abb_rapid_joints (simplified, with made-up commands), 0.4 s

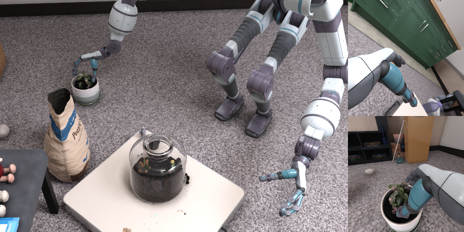R joints 34 68 -55 63 125 33 31, 446 -829 154, 57 7 -82, 28 -96 11, 99, tips 21 -2 153, 30 118 155, 6 118 155. L joints 17 19 12 105 20 -7 87, 644 425 361, 82 -51 -27, -50 -86 8, 119, tips 21 14 152, 30 -130 154, 6 -130 154. Torso joints 129. Camera 1518 578 1526, -58 -41 -70, -61 79 4
T_ROB_R: MoveAbsJ [33.8,67.9,-54.9,63.4,125.3,33.1,31.3], v10, fine, tool0;
T_ROB_R: g_MoveTo 99.4;
T_ROB_R: Set_thumb [21.3,-2.1,153.3];
T_ROB_R: Set_index [30.0,117.9,154.7];
T_ROB_R: Set_middle [6.0,117.6,154.9];
T_ROB_L: MoveAbsJ [17.5,19.2,12.3,104.8,20.0,-6.7,87.0], v10, fine, tool0;
T_ROB_L: g_MoveTo 119.0;
T_ROB_L: Set_thumb [21.4,13.5,151.9];
T_ROB_L: Set_index [29.9,-129.6,153.6];
T_ROB_L: Set_middle [5.8,-130.1,154.5];
Set_torso [129.1];

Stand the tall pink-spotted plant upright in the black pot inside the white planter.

T_ROB_R: MoveAbsJ [30.4,71.9,-54.6,68.4,127.1,35.6,31.9], v80, fine, tool0;
T_ROB_R: g_MoveTo 105.3;
T_ROB_R: Set_thumb [21.3,-5.0,153.3];
T_ROB_R: Set_index [30.0,120.8,154.7];
T_ROB_R: Set_middle [6.0,120.5,154.9];
T_ROB_L: Set_index [29.9,-129.5,153.6];
